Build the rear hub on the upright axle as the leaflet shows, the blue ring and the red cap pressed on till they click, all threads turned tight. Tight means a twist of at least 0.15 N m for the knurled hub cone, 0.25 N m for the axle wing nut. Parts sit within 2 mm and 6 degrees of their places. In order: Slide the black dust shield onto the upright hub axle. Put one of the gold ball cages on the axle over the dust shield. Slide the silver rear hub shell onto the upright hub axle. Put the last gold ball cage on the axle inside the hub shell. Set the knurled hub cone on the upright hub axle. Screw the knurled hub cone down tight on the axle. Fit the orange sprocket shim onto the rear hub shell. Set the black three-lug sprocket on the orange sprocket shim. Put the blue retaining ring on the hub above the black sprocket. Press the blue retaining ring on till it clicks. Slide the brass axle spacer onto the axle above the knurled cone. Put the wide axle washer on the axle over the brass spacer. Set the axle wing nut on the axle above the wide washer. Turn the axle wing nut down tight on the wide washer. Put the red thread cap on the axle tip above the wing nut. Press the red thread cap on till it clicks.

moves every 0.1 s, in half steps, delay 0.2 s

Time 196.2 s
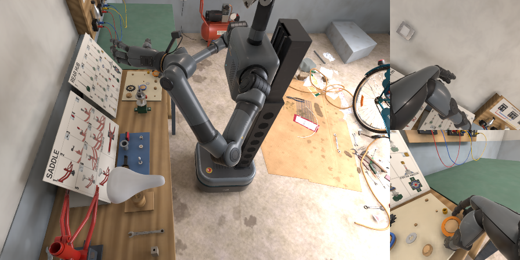C552 R451729546453579462446509584033t517511624i526578625m506544575r487540567e565690589 L450606426455515588589509545096t517513622i529394623m506393625r482393621e539670359

Rt500502500i500498500r500500499
Rt500506500i499494499m500500498r500500497
Rt500507500i499493499m500500497
Rt500509500i499492499m500500497r500500497
Rt501509499i499492499m500500497r500500497
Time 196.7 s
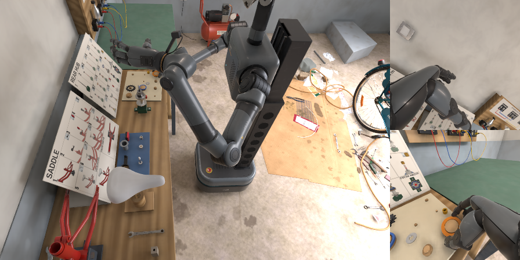C552 R451729546453579462446509584031t516512624i526576625m506544573r487540565e565690589 L450606426455515588589509545096t517513622i529394623m506393625r482393621e539670359

Rm500500497r500500497
Rm500500497r500500497
Ri499491499m500500497r500500497
R500498500
R500484500m500500497r500501497
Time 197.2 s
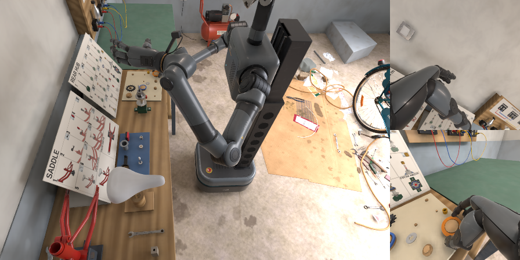C552 R451729546453579462446509584031t516513623i526576625m506544569r487540561e565690589 L450606426455515588589509545096t517513622i529394623m506393625r482393621e539670359

R498470496500498500500e491486509
R496458480500496500500m500500497e481488509
R495450461500494500500m500501498r500501499e472496502
R490444443500492500500e458504495
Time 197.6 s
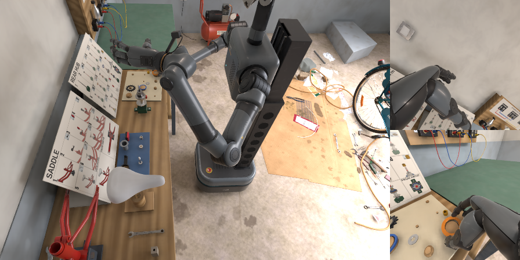C552 R451725545453579461446509584031t516513623i526576625m506544566r487541558e563688591 L450605426455515588589509545096t517513622i529394623m506393625r482393621e539670359

R487440431500490500500e445508490
R486438423500488500500e435512483
R486438417500488500500e428512474
R487438415500488500500e422510468
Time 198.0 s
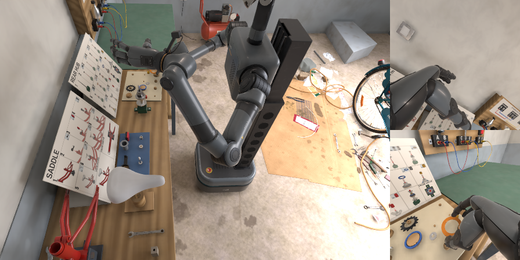C552 R449713532456579458441509580031t516513623i526576625m506545564r487542557e553690588 L450606426454515588589509545096t517513622i529394623m506393625r482393621e539670359

R487440415500488500500e419508462
R485444413500488500500e417506456
R485444411500488500500e416502449
R485448411500488500500e420498446
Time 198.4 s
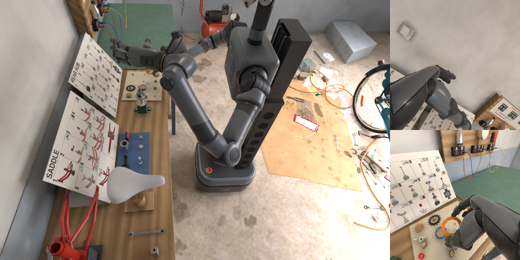C552 R446700514459579455434509575031t516513623i526576625m506545564r487542557e535692580 L450606426454515588589509545096t517513622i529394623m506393625r482393621e539670359

R485450409500488500500e422494440
R485456409500490500500e427490436
R485460405500490500500t502508500r500501500e431488433
R485470405500488500500e439486431
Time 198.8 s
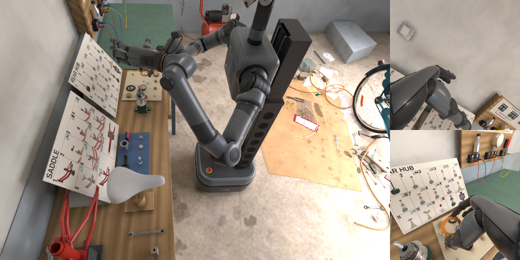C552 R443689494463580452428509569031t516513623i526576625m506545564r487542557e518691567 L450606426454515588589509545096t517513622i529394623m506393625r482393621e539670359

R485484409500488500500e453488436
R489508429498490500500e473496456
R493530455498494502500
R498550480498496502500
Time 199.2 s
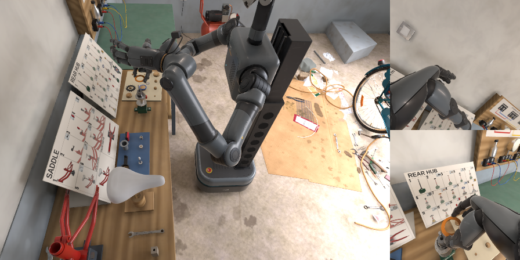C552 R440684474468580449423509563031t517512624i526576625m506545564r486543557e508688554 L450606425454515588589509545096t517513622i529394623m506393625r482393621e539670359

R500562496 L500498504
R500560502
R500548502500500500500
R502528498 L502500498
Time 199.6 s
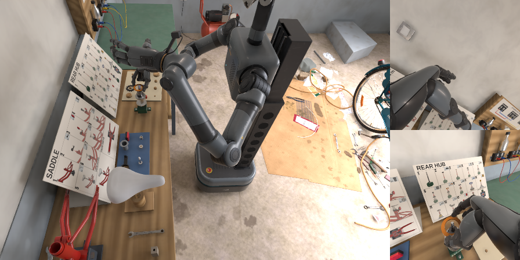C552 R440695470469579448421509561031t517512624i526576625m506545564r486543557e511692555 L450605426455515588589509545096t517513622i529394623m506393625r482393621e538670359

L502500498
R500500500
hold
R498500502498500498500e498494506
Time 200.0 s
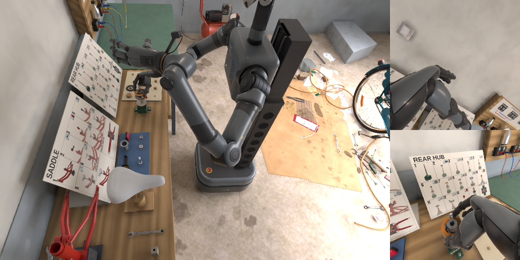C552 R440700469469579448421509561031t517512624i526576625m506545564r486543557e513693555 L450605426455515588589509545096t517513622i529394623m506393625r482393621e539670359

R496502504491500489500
R496504506485500483500
R498506506489500487500
R500506504
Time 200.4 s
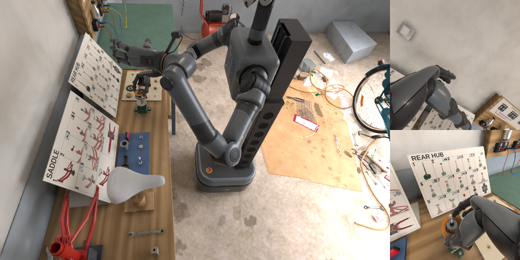C552 R439701470474578443422518560031t517512624i526576625m506545564r486543557e513693556 L450605426455515588589509545096t517513622i529394623m506393625r482393621e539670359

R500504500498500498500
R502502498
R502500496500500500500
R504500498
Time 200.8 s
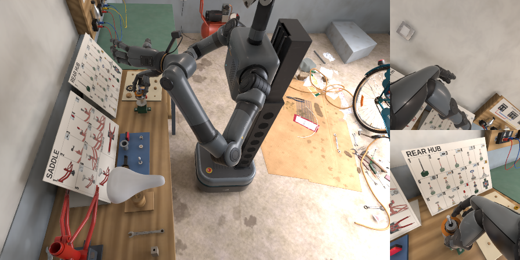C552 R439702470476577441422521559031t517512624i526576625m506545564r486543557e514694556 L450605426455515588589509545096t517513622i529394623m506393625r482393621e539670359

R502500498504500504500
R502502498507500509500
R502502498507500511500
R502502500507500509500
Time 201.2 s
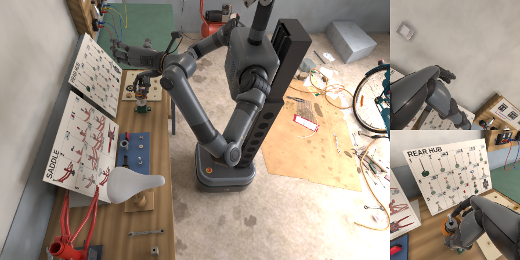C552 R440702470474578444422517560031t517512624i526576625m506545564r486543557e513694555 L450605426455515588589509545096t517513622i529394623m506393625r482393621e539670359

R500502500508500507500
R498502500506500506500
R500502500
hold
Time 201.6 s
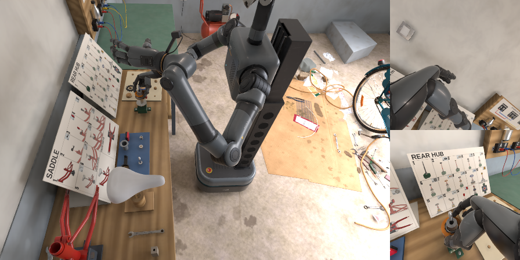C552 R439702470469579447421509561031t517512624i526576625m506545564r486543557e513693556 L450605426455515588589509545096t517513622i529394623m506393625r482393621e539670359

hold
R500506502
R500512502502500500500
R500512502
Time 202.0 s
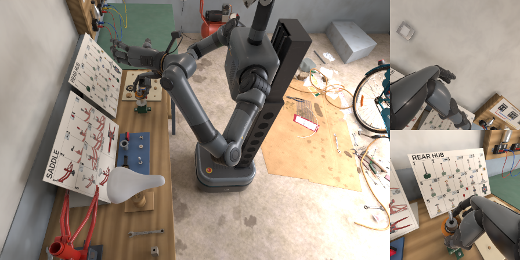C552 R439703470469579448421509561031t517512624i526576625m506545564r486543557e513694556 L450605426455515588589509545096t517513622i529394623m506393625r482393621e539670359

R502510500
R502506500
R500502500
hold
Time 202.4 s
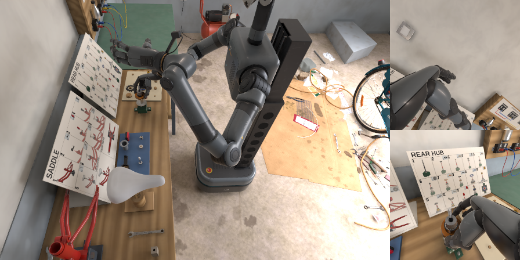C552 R440705470469580448421508561031t517512624i526576625m506545564r486543557e514694556 L450606426455515588589509545096t517513622i529394623m506393625r482393621e539670359

hold
Rt502509499i499492499
Rt502506500i500498500
Rt501495501i501510502m500499503r500499501
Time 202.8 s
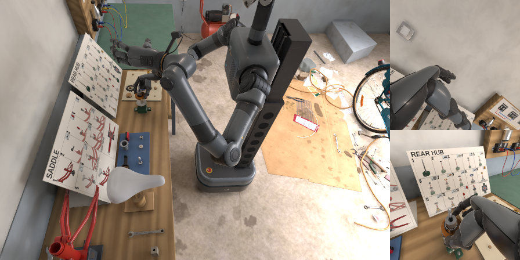C552 R439705470469580448421508561031t517512624i526576625m506545564r486543557e514694556 L450605426455515588589509545096t517513622i529394623m506393625r482393621e539670359

Rt500485501i502522501m500500506r500498504
Rt500481499i503525498m500500506r500499505
Rt499481497m500500506r500499505
Rt500487497i501508497m500500505r500500506
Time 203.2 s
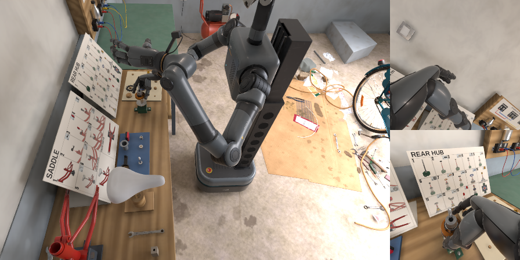C552 R439705470469580448421508561054t517500625i528597626m506544569r487541560e514694556 L450605426455515588589509545096t517513622i529394623m506393625r482393621e539670359

Rm500499504r500499505
hold
hold
R507498513500496500500t500511502i500498500m500500501
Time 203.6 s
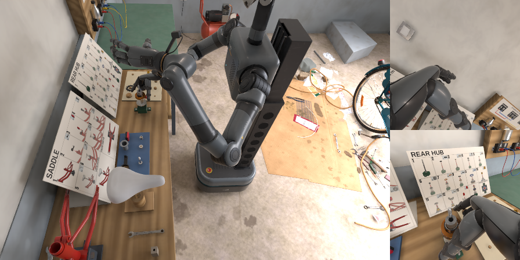C552 R439705470469580448421508561069t517487622i528601625m506544574r487541566e514694556 L450605426455515588589509545096t517513622i529394623m506393625r482393621e539670359

R512498527502490500500i499492500
R501504542506480500500t499512501i499491499e516482555
R486514551508470499500t499510498e515472565
R474518554510466499500t500511492i500494493e515466563
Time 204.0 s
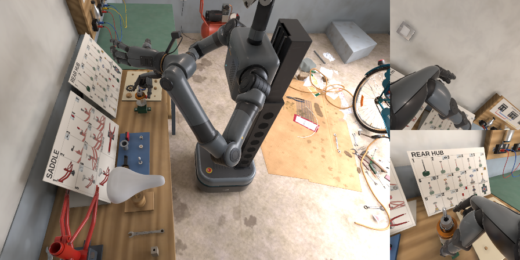C552 R441705475472581448417507555053t517498624i528592626m506544575r487540567e516693562 L451605425455515588589509545096t517513622i529394623m506393625r482393621e539670359

R468520550510466499500t500512486i499490487
R464522547510464499500t500511492i499491494
R464522547510464499500t500510499i499489498m500500498r500500498
R462522547510464501500t500501497i500499496m500501500r500500501
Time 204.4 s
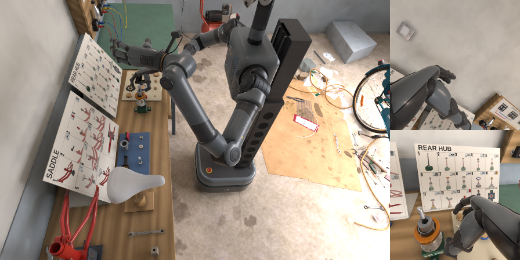C552 R435710486487585449405504532033t517513613i527581615m506544575r487540567e519685574 L450605426455515588589509545096t517513622i529394623m506393625r482393621e539670359

R460522547510466501500t501501499i500498499m500500499r500499500
R460524545512466499500t501509497i500491497m500500498r500500498
R463524543512466499500t500499496i500501495m500500501r500500501
R461524543510464499500t500503499i500497497m500500499r500500499
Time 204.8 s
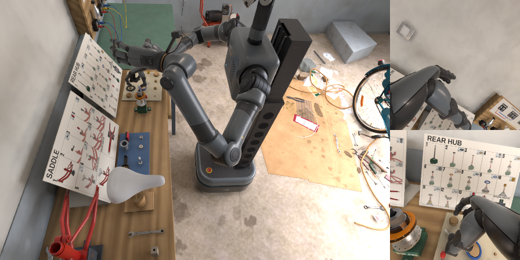C552 R427715496500589454400503506025t518518612i526575615m506544574r487540566e518677579 L450605426455515588589509545096t517513622i529394623m506393625r482393621e539670359

R461524543510464499500t500493498i501508498m500500502r500500502
R463526541510466501500t500496499i501503499m500500501
R465528539510466501500r500500501
R469528534510468501500
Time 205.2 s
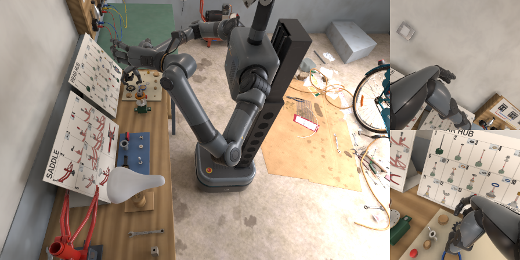C552 R419721505511592462402503480028t518516609i527578610m506544575r487540567e513671579 L450605426454515588589509545096t517513622i529394623m506393625r482393621e539670359

R476524526508474501500
R487516515506484500500
hold
hold
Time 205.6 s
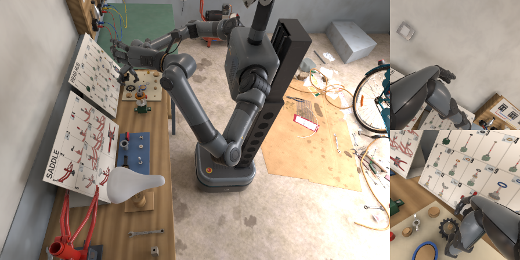C552 R414726511517594470408505462029t517515608i527578609m506544575r487540567e508669575 L450606426454515588589509545096t517513622i529394623m506393625r482393621e539670359

hold
R502508496500502500500
R503518492
R505526490500502498500
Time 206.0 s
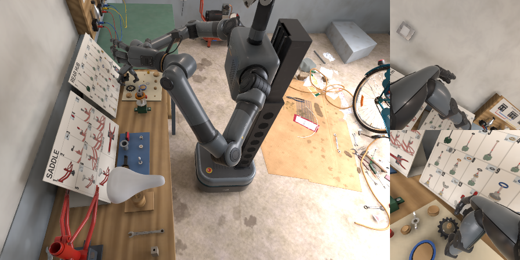C552 R414726511517594471407505462029t517515608i527578609m506544575r487540567e508669575 L450605426455515588589509545096t517513622i529394623m506393625r482393621e539670359

R505526492
R504522494
R502516496
R502510498
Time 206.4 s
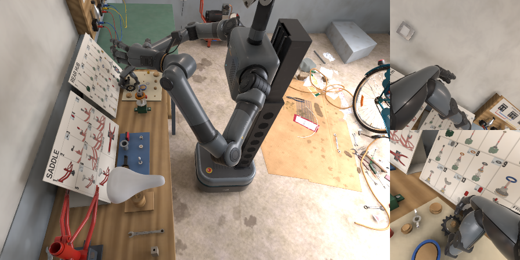C552 R415731509517594470407506463029t517515608i527578609m506544575r487540567e508672573 L450606426455515588589509545096t517513622i529394623m506393625r482393621e539670359

Ri500501500
hold
Ri500501501
Rt500503500i500498501
Rt500505500i500496501
Ri500495501
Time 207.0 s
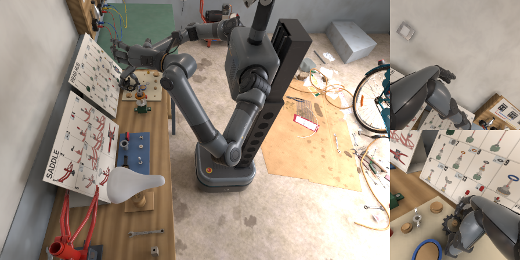C552 R415732509517594470407505463029t518515608i527577608m506544575r487540567e508672573 L451605426455515588589509545096t517513622i529394623m506393625r482393621e539670359

Rt500504500i500495501
Rt500499500i500495501
Ri500498500
Rt500501499m500500499r500500499
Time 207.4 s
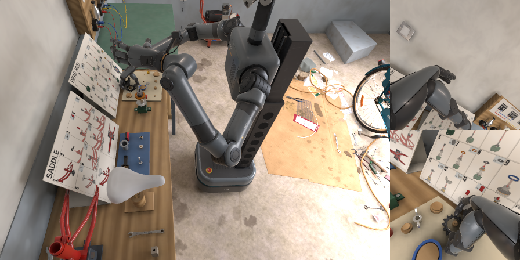C552 R415732509517594470407505463023t517518608i526573609m506544575r487540567e508672573 L451605426455515588589509545096t517513622i529394623m506393625r482393621e539670359

Rt500504499i500497499m500500497r500500497
hold
R502506502t500505499i500496499m500500497r500500497 L498500502
Rt500505499i499495499m500500497r500500497
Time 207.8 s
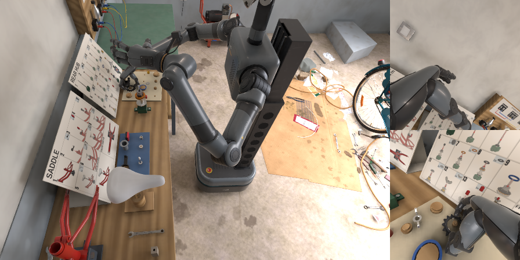C552 R415732508517594470407505463024t517518608i526572609m506544573r487540565e508672573 L451605426455515588589509545096t517513622i529394623m506393625r482393621e539670359

Ri499494499m500500497r500500497
hold
R500504500m500500497r500500497 L500500500
R500492500
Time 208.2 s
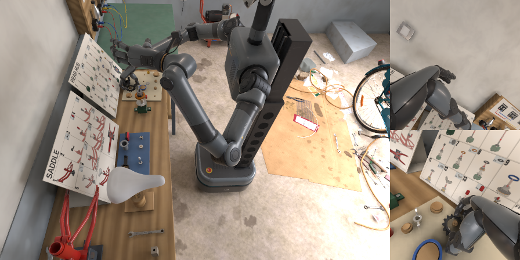C552 R415732509517594470407505463023t517518608i526573609m506544569r487540561e508672573 L450605426455515588589509545096t517513622i529394623m506393625r482393621e539670359

R502476498500502500500e499484510
R505456490500506500500i500495498m500500497r500501498
R512442481500510500500t501503499i500497499
R521432467500516500500t501502499m500500499r500502500
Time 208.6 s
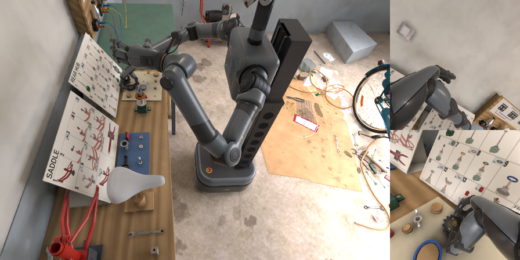C552 R415729508517594470407505464023t517519608i526572609m506544567r487540559e508669575 L450606426455515588589509545096t517513622i529394623m506393625r482393621e539670359

R527424456500520500500m500500501r500501501
R532420448500522500500t501503499i500496498
R535420442500522500500i500495498
R537422441500522500500t501504499m500501499r500500499
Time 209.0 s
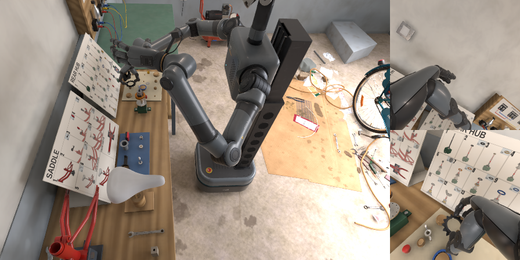C552 R420714501513594468403505476023t517519608i526573609m506544566r487542559e509666578 L450605426455515588589509545096t517513622i529394623m506393625r482393621e539670359

R537424439500522500500i499494498
R539424435500522500500t501505499m500501498r500501498e475482480
R541428433500522500500
R541436431500522500500
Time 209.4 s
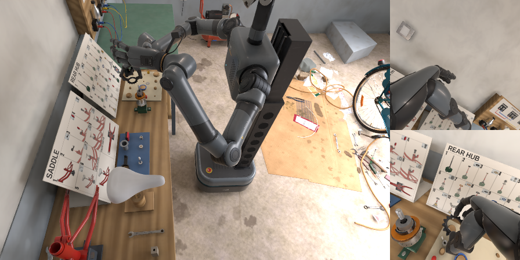C552 R427697488507594467400505493023t517519608i526572609m506545565r487542558e506663575 L450605426455515588589509545096t517513622i529394623m506393625r482393621e539670359

R544448429500520500500
R537474439500516500500
R528502454500512500500
R516534473500510500500
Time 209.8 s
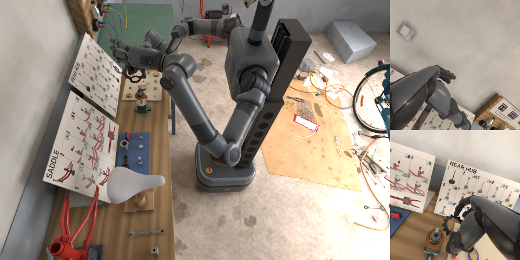C552 R436685473502594466400505508023t517519608i526572609m506545564r486543557e499662566 L450605426455515588589509545096t517513622i529394623m506393625r482393621e539670359

R507552490500508500500t501504499
R502556498t501503499i499496499e508518503
R502546500t502502499i500497499m500499502r500499502 L500500502
R502526500m500499503r500499503
